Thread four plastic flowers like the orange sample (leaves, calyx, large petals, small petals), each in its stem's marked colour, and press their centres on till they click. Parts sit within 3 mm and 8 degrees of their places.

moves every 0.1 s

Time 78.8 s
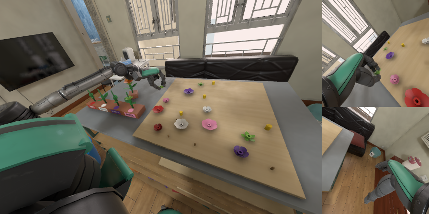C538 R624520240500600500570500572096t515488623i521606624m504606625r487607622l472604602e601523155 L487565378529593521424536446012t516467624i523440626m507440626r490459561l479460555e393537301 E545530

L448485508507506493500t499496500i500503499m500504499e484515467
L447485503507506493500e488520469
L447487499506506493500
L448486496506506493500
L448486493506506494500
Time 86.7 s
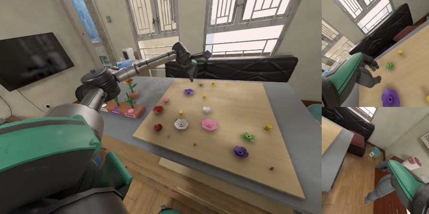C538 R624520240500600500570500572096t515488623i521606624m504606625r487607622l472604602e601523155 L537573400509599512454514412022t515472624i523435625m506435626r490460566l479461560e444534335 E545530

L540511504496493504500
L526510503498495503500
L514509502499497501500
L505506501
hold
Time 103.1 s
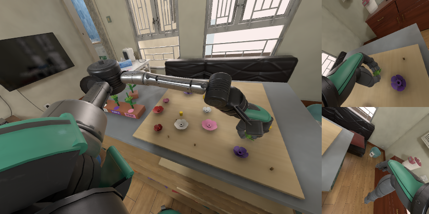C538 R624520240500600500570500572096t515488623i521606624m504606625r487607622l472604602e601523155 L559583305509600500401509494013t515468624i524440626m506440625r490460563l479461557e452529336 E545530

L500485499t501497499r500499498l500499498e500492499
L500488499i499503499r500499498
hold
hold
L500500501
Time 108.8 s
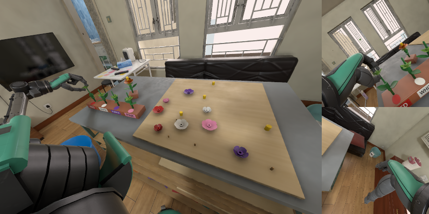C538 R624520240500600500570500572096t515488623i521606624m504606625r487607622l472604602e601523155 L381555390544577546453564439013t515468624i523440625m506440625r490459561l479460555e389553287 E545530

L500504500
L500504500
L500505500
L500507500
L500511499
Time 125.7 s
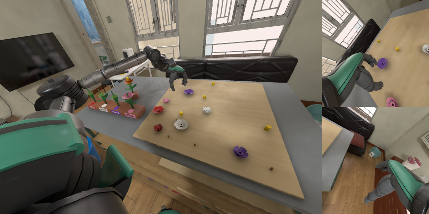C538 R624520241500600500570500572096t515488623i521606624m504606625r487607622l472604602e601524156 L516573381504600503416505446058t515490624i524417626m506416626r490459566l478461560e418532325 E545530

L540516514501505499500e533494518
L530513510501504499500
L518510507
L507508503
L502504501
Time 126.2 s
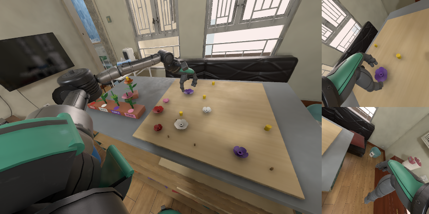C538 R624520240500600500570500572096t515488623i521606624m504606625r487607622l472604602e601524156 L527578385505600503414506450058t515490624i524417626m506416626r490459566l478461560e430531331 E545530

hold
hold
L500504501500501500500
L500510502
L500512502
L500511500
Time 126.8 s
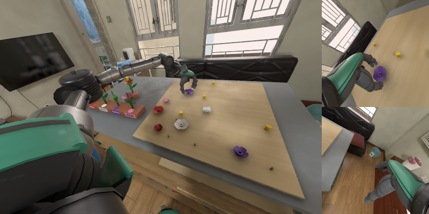C538 R624520240500600500570500572096t515488623i521606624m504606625r487607622l472604602e601524156 L527582386505600503413506450058t515490624i524417626m506416626r490459566l478461560e430532331 E545530

L500509499
L500506500
hold
L500501500
hold
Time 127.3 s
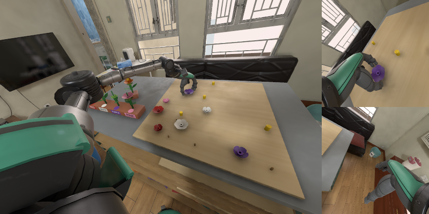C538 R624520240500600500570500572096t515488623i521606624m504606625r487607622l472604602e601524156 L528585386505600503413506450058t515490624i524417626m506416626r490459566l478461560e430533331 E545530

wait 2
L500500499t500497500i500502499m500503499
Lt500494500i500504499m500505499
Li500505500m500505500
Lt500495500i500505500m500504500
Lt501500500i499500500m500499500
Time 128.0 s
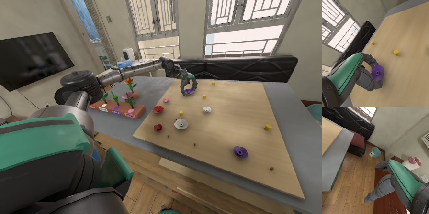C538 R624520240500600500570500572096t515488623i521606624m504606625r487607622l472604602e601524156 L528585385505600503413506450050t515486624i524421625m506421625r490459566l478461560e430533331 E545530

Lt501497500i499501500m500501500r500500499l500500499
L500499500r500500498l501500498
L500496500t500496500i500502500r500500497l501500497
L500492500
L500487500m500502500r499500498l500499498
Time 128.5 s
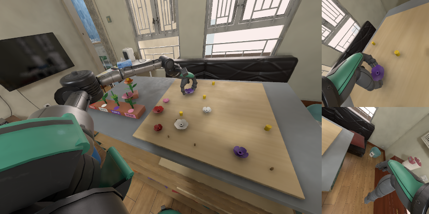C538 R624520240500600500570500572096t515488623i521606624m504606625r487607622l472604602e601524156 L528583385505600503413506450050t515485624i523420625m506421625r491460563l479461557e430532331 E545530

L500484499
L500489500
L500496500
hold
hold
hold
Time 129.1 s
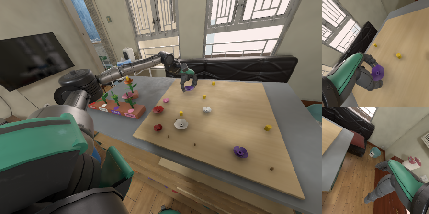C538 R624520240500600500570500572096t515488623i521606624m504606625r487607622l472604602e601524156 L528579385505600503413506450049t515485624i524420625m506421626r490460562l479460556e430532331 E545530

L492495498500499500500
L482490497500498500500
L470486495500497500500
L461485493500496500500
L453483492500495500500
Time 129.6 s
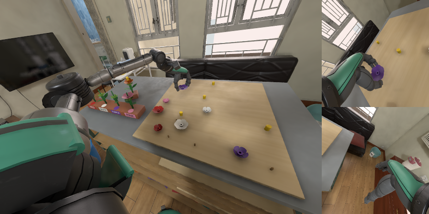C538 R624520240500600500570500572096t515488623i521606624m504606625r487607622l472604602e601524156 L519575384505600503415506448049t515485624i524420625m506421626r490460562l479460556e421532327 E545530

L449482491500495500500t499497500
L447482491501495500500
L447482491501495500500
L447482491500494501500e470511471
Re499498498 L447481491499494501500e475514471
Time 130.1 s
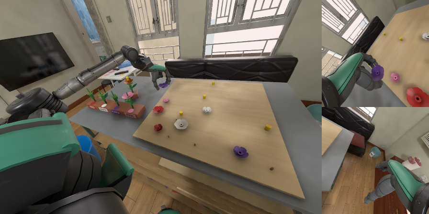C538 R624520240500600500570500572096t515488623i521606624m504606625r487607622l472604602e601524156 L490565379505600506421508439050t514485625i524421625m506421626r490460562l479460556e402536312 E545530

L447482491500495500500e478515471
L447481492500495500500e480513471
L446483491500494501500e483512472
L447482491500494500500e486512474
L446485491500495500500e488512474
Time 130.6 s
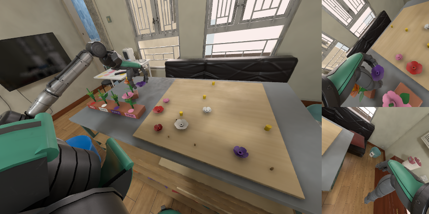C538 R624520240500600500570500572096t515488623i521606624m504606625r487607622l472604602e601523155 L462556375505600507428508431050t514485625i524421625m506421626r490460562l479460556e392543297 E545530

L445488492500495500500e490511475
L445489492500494500500e491510475
L447490491500494501500e493508478
L453491492500495501500e495507482
L461494494500496500500e497505487
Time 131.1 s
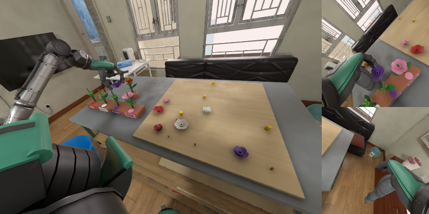C538 R624520240500600500570500572096t515488623i521606624m504606625r487607622l472604602e601523155 L435550371504600508435509425050t514485625i524421625m506421626r490460562l479460556e388549285 E545530

L474501496500497500500e498506489
L485506497
L494505499
hold
hold
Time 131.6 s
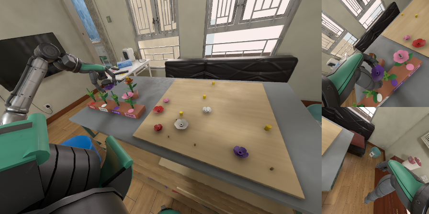C538 R624520240500600500570500572096t515488623i521606624m504606625r487607622l472604602e601523155 L427552370504600508437509423050t514485625i524421625m506421626r490460562l479460556e387551281 E545530

hold
L501502501
L501505501
L501506501
L500505500
L500504500
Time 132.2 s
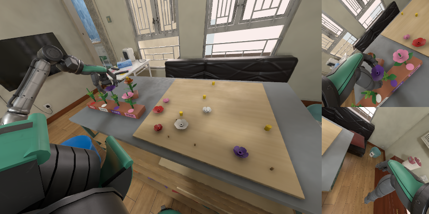C538 R624520240500600500570500572096t515488623i521606624m504606625r487607622l472604602e601523155 L428554370504600508437509423050t514485625i524421625m506421626r490460562l479460556e387551281 E545530

L500505500
L500506500
L500508500
L500511500
L500513500
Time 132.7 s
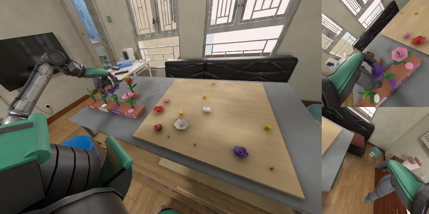C538 R624520240500600500570500572096t515488623i521606624m504606625r487607622l472604602e601523155 L428558370504600508437509423050t514485625i524421625m506421626r490460562l479460556e387552279 E545530

L500511500
L500507499t501496500
hold
L500501500
hold
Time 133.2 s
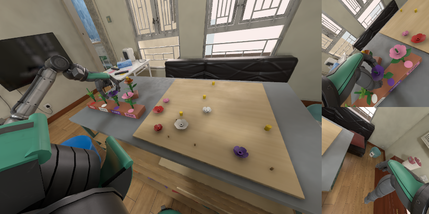C538 R624520240500600500570500572096t515488623i521606624m504606625r487607622l472604602e601523155 L428561370504600508437509423049t514485625i524421625m506421626r490460562l479460556e387552277 E545530

hold
Lt500497500
Lt500499500i500501500m500501500
Lt500501500i500499500m500499500
Lt500501500i500498500m500498500
Lt500502500i500497500m500497500
Lt500503500i500497500m500497500
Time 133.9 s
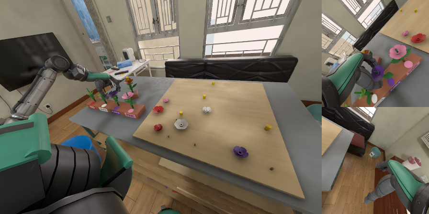C538 R624520240500600500570500572096t515488623i521606624m504606625r487607622l472604602e601523155 L428561370504600508437509423055t514488625i524418625m506418626r490460562l479460556e387552278 E545530

Lm500497500
Lr500500502l500500502
L500498500t501501500m500499500l500501502
L500491499r500500502l500501503
L502484498500501500500r500500502
L510483494500506500500e502500509
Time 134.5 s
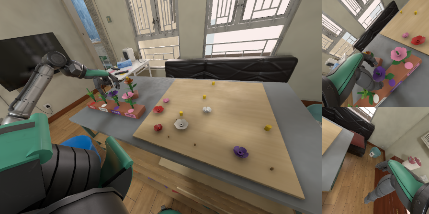C538 R624520240500600500570500572096t515488623i521606624m504606625r487607622l472604602e601523155 L428557370504600508436509424058t515490625i524417625m506416626r490460565l478461559e387551279 E545530

L519486490500511500500
L527490486500515501500r500500501
L531493483499517501500
L533495482499518500500
L532497483499518500500
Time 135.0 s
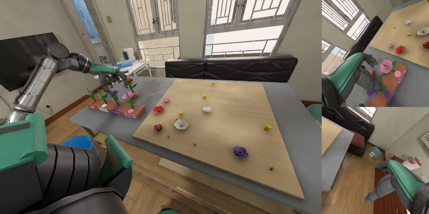C538 R624520240500600500570500572096t515488623i521606624m504606625r487607622l472604602e601523155 L443553362505600507417508445058t515490625i524417625m506416626r490460566l478461559e388551283 E545530

L532500483499518500500e503502510
L532503482499518500500
L533505482500519500500
L533505483500519500500
L532508483499518500500
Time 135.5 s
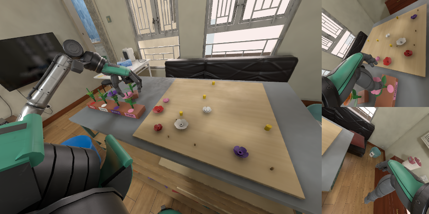C538 R624520240500600500570500572096t515488623i521606624m504606625r487607622l472604602e601523155 L460555352506600504403507475058t515490625i524417625m506416626r490460566l478461559e389550289 E545530

L532510483499518500500e504497512
L532513482500518500500e505499512
L532514482500518500500e507497515
L533514482499518500500
L533515483499518500500
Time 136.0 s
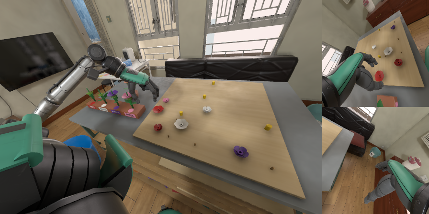C538 R624520240500600500570500572096t515488623i521606624m504606625r487607622l472604602e601523155 L477562343506600501400506507058t515490625i524417625m506416626r490460566l478461559e392547296 E545530

L532514483500518500500
L532515483500518500500
L532514482499518500500
L532515482499518500500
L532515483500518500500
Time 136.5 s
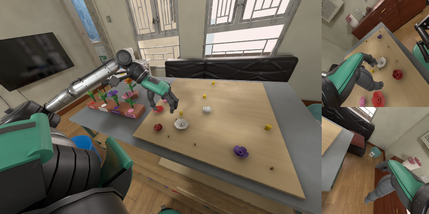C538 R624520240500600500570500572096t515488623i521606624m504606625r487607622l472604602e601523155 L494570333505600498408505539058t515490625i524417625m506416626r490460566l478461559e398541307 E545530

L532514483500518499500
L531514483500517500500
L528514485499515500500
L520513490500511500500
L511511494500506499500
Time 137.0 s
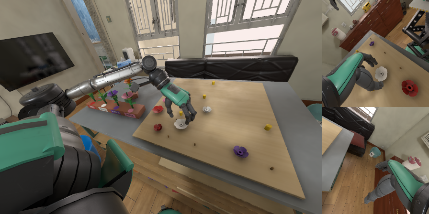C538 R624520240500600500570500572096t515488623i521606624m504606625r487607622l472604602e601523155 L507577326504600497421505561058t515490625i524417625m506416626r490460566l478461559e408535319 E545530

L504506497500502499500
hold
L500499500500500500500
hold
L500500500
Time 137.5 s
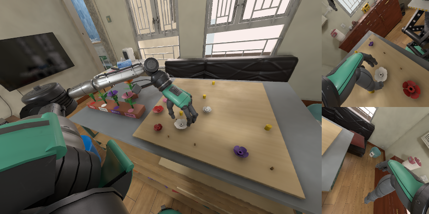C538 R624520240500600500570500572096t515488623i521606624m504606625r487607622l472604602e601523155 L508578326505600496422506562058t515490625i524417625m506416626r490460566l478461559e409535319 E545530

L500504500
L501508500500499500500
L501511500
L500511500
L500509500
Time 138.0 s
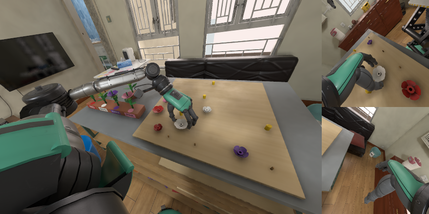C538 R624520240500600500570500572096t515488623i521606624m504606625r487607622l472604602e601523155 L508582326504600496421506561058t515490625i524417625m506416626r490460566l478461559e409535319 E545530

L500506500
hold
hold
hold
L499501500
Lt500498500i500503500m500503500
